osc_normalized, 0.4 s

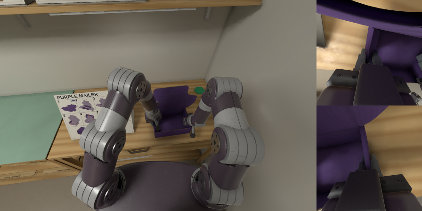R 458 -198 27, 52 4 -85, 16 -99 5, 15. L 421 24 57, 13 -5 -99, 15 -99 8, 23. Base. Head 0 52. Camera 14 0 763, 62 0 -79, 0 -100 0

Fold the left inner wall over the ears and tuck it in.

[0.000, 0.000, 0.000, 0.000, 0.000, 0.000, 0.79, 0.015, 0.002, -0.044, -0.107, -0.204, 0.025, 0.54, 0.000, 0.000, 0.000, 0.000, 0.000]
